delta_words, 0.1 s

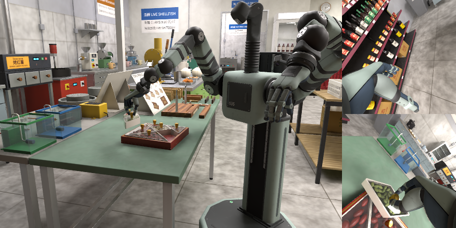R -185 278 1182, -2 100 0, -95 -1 32, 6, tips 13 27 104, 13 52 104, 5 38 53, -8 36 47. L 263 148 615, -1 100 0, 77 1 64, 81, tips 13 10 103, 18 -89 104, 3 -89 105, -11 -90 102. Base. Camera 411, 0 23 97, 100 0 0

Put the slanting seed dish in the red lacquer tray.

R right 50 up 1 near 8 ccw 2 tipright 1 close 6t501509497i501492497m500500500r500500500 L right 0 tipaway 0 B500500500
